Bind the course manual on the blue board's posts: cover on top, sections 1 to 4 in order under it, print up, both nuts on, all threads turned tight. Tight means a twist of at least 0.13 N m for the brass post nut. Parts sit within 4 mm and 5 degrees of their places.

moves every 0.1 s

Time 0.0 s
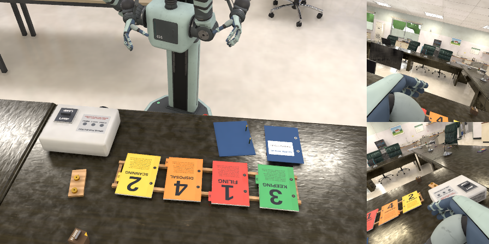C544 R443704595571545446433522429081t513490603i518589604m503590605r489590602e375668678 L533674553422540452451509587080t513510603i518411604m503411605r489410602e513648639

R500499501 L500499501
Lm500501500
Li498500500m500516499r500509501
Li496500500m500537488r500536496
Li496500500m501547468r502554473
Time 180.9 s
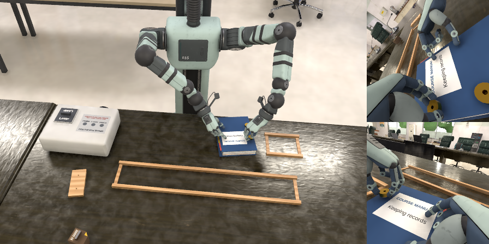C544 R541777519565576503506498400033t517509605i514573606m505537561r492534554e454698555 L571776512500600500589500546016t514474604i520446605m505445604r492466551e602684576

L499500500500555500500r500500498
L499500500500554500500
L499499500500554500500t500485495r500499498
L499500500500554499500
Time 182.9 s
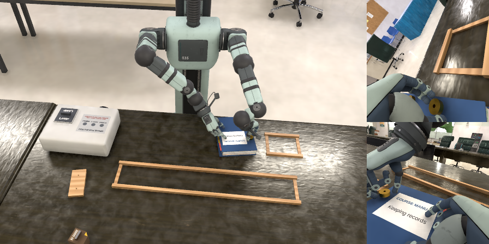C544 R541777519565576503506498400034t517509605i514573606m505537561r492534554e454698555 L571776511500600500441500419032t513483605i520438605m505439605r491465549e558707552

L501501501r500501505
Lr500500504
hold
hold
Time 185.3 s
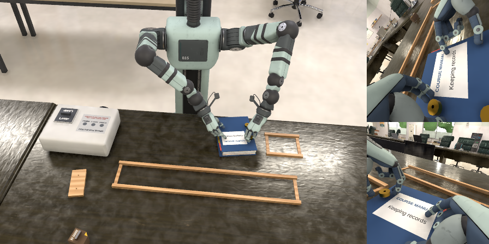C544 R541777519565576503506498400034t517509605i514573606m505537561r492534554e454698555 L571776512500600501553499585035t513484605i520437605m505437605r492466555e606683581

L499500499499446500500t500494500i500505500m500504500
L499499499499448500500t500491500i500508500m500508501
L499499498499456500500t500489500i500510500m500510501
L499500499499469500500t500495500i500506500m500505500
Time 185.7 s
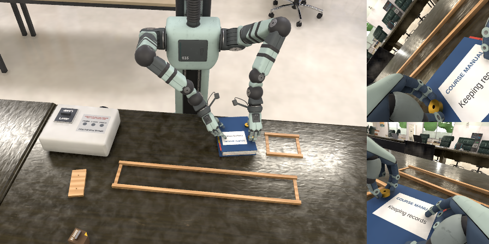C544 R541777519565576503506498400034t517509605i514573606m505537561r492534554e454698555 L571776512500600500488500599019t512477605i520445605m505445606r492466555e596677577

L500500499500494500500t500495498i500502499e495501496
L500500500500518500500t502488496i499503498m500503497r500500498
L501500501500537500500t503483494i499506498m500506497
L500500500500548500500r500500498
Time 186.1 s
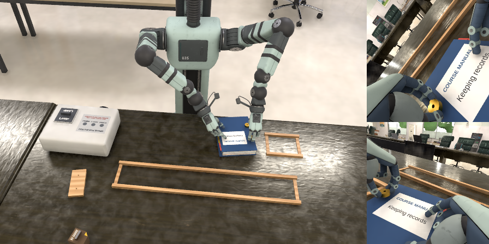C544 R541777519565576503506498400034t517509605i514573606m505537561r492534554e454698555 L571776512500600500519500598016t513474604i520445605m505445605r492466553e600679580

L500500500500554500500t501485495i499508498m500507497r500500498
L499499500500554500500r500500498
L499499500500555500500r500500498
L499499501500554500500m500506498r500500498
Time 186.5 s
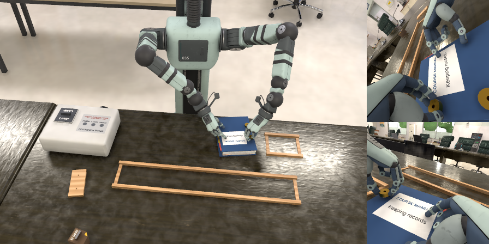C544 R541777519565576503506498400034t517508605i514573606m505537561r492534554e454698555 L571776512500600500584500555016t513474604i520445605m505446604r492466551e605685580

L499499501500554500500
L499500501500554499500r500500498
L499500502500554499500
L499500502501554500500
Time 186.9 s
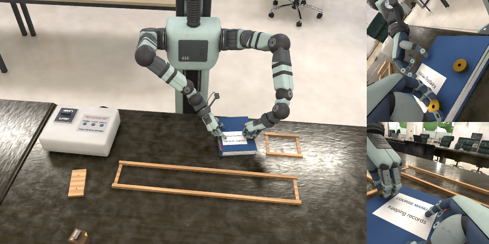C544 R541777519565576503506498400034t517508605i514573606m505537561r492534554e454698555 L571776511500600499598500479016t513475604i520445605m505446605r492466549e596691568

L499500502501554500500r500499498
L499500502501554499500
L500500502501554499500
L500500502501553499500e463519483
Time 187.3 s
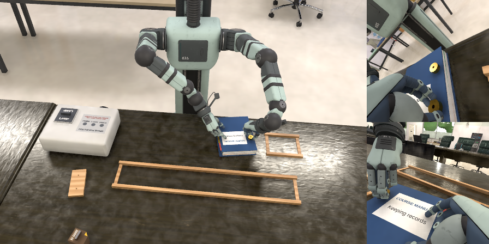C544 R541777519565576503506498400034t517508605i514573606m505537561r492534554e454698555 L571776511500600499553500415016t513475604i520446605m505446605r492465547e583702557

L500500502500553499500r500499499
L500500501500553499500
L500500501500554499500
L500500501500552499500t501488497i499505499m500504499
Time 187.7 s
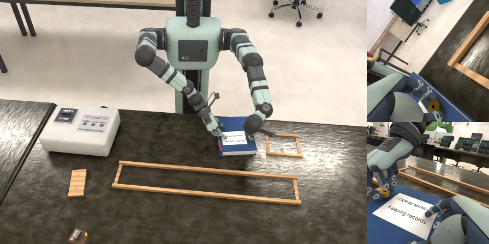C544 R541777519565576503506498400034t517508605i514573606m505537561r492534554e454698555 L571776511500600499476499403016t513475604i520446605m505446605r492464546e568705553

L500500501501543499500t500496499i500502499m500501499
L500500501501532500500t500501500i500499500m500499500
L500500501500518500500
L500500501500506500500t500501500i500499500m500499500
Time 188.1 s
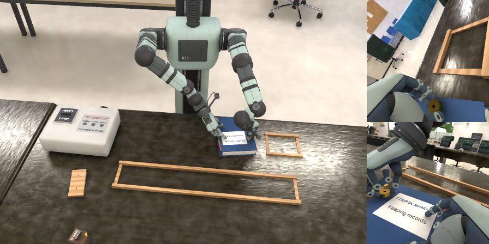C544 R541777519566576503507498400034t517509605i514573606m505537561r492534554e454698555 L571776511500600500440500420019t513476604i520444605m505445605r492464546e557706552

L501500501t500501500m500499500
Lt500503500i500497500m500497500
Lt500507500i500494500m500493500r500501503
Lr500502505
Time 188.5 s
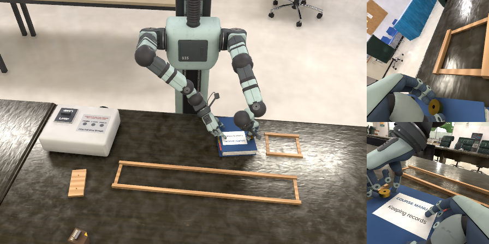C544 R541777519565576503507498400034t517509605i514573606m505537561r492534554e454698555 L571776511500600500441500420029t513481604i520439605m505440605r492465548e557706552

Lr500502506
Lt500502500r500501505
Li500499500m500499500r500500504
L501500501500501500500
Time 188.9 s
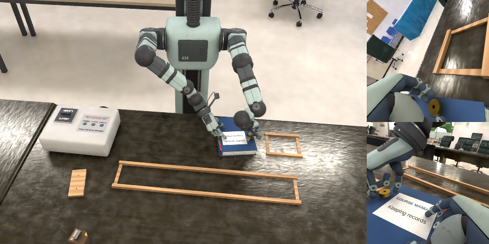C544 R541777519565576503507498400034t517509605i514573606m505537561r492534554e454698555 L571776511500600500441500420034t513484604i520437605m505437605r492466554e557706552

L501501501500493500500
L501501501500480500500r500500501
L501500501499465500500t500501500
L501500501499453500500
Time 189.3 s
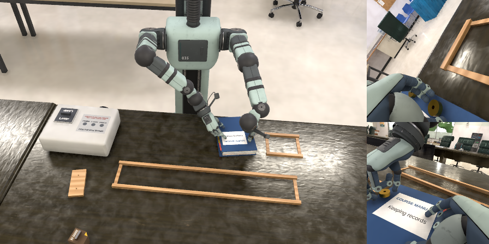C544 R541777519566575503507498400034t517509605i514573606m505537561r492534554e454698555 L571776511500600499473500404035t513484604i520437605m505437605r492466555e563705552

L501500501500447501500
L501499501500446501500
L500499501500447500500
L500500501500446500500
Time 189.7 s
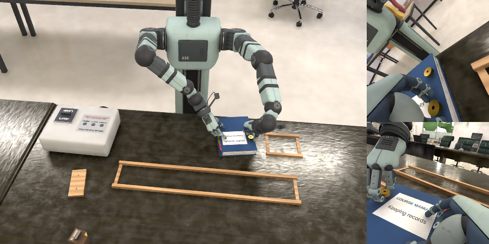C544 R541777519565576503506498400034t517508605i514573606m505537561r492534554e454698555 L571776512500600500550500414035t513485604i520437605m505437605r492466555e578704555

L500500501500447501500
L500499501499447501500
L500499501499446500500
L500500501500447500500
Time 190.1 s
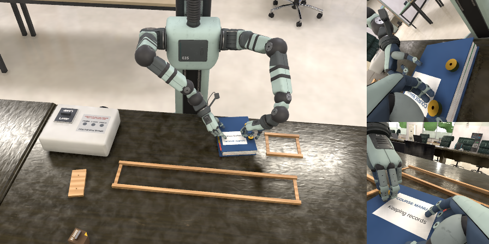C544 R541777519565576503506498400034t517509605i514573606m505537561r492534554e454698555 L571776512500600500597500476035t513485604i520437605m505437605r492466555e593694564

L500500500500447501500
L499499500499446501500
L499499500499446500500e525487529
L500500499500447500500
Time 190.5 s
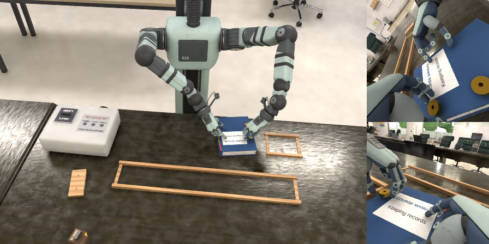C544 R541777519565576503506498400034t517509605i514573606m505537561r492534554e454698555 L571776512500600500585500553035t513485604i520437605m505437605r492466555e605687577

L500500499500447500500
L499500499500446500500
L499499499499447500500t500496500i500504500m500504500
L499499499499448500500t500493500i500507500m500507500
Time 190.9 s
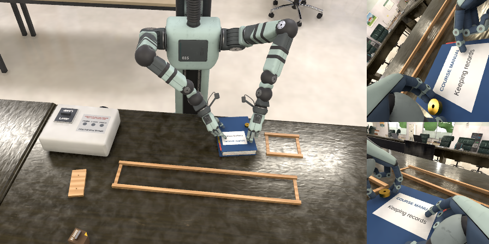C544 R541777519565576503506498400034t517509605i514573606m505537561r492534554e454698555 L571776512500600500523500597031t513483604i520439605m505439605r492466555e605682582

L499500499499454500500t500490500i500510500m500510500
L499500498499464500500t500489500i500511500m500511500
L500500499500484500500t500499500i499500500m500501500e485498490
L500500500500508500500t501494498i499500499m500501498r500500498
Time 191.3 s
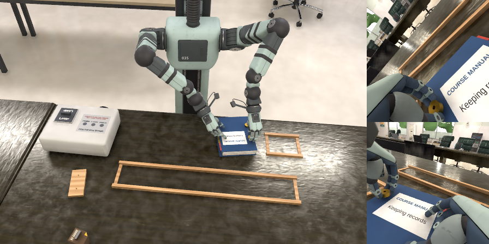C544 R541777519566575503507498400034t517508605i515573606m505537561r492534554e454698555 L571776511500600500485500599019t512477605i520445605m505445606r492466555e595678576

L501501501500529500500t502487495i499503498m500503497
L501500501500544500500t502488496r500500497
L500499500500551500500t500491498i499506499m500506499
L500499500500553500500t500491497i499507498m500507498r500500498
